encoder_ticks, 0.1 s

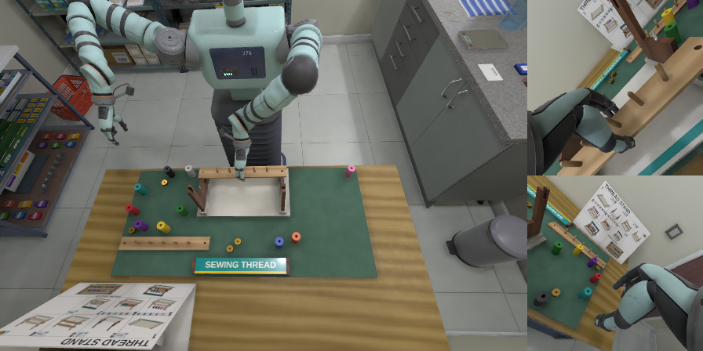R joints 74 129 -78 139 91 -54 65, 330 -416 267, 0 0 -100, 98 -17 0, 34, tips 12 7 104, 12 71 105, 5 37 62. L joints 114 21 -119 117 71 -73 158, 388 -5 107, 0 -1 -100, -100 0 0, 43, tips 13 -10 105, 18 -66 105, 3 -66 105. Torso joints 330. Base. Camera 841 132 913, -47 -6 -88, -2 100 -5
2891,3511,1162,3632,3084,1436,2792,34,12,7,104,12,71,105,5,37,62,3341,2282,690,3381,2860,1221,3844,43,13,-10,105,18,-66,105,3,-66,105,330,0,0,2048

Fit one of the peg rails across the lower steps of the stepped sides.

2891,3511,1162,3632,3084,1436,2792,34,12,8,104,13,71,105,5,36,62,3331,2288,689,3379,2843,1231,3831,29,14,-32,101,18,-52,102,3,-58,103,330,0,0,2048
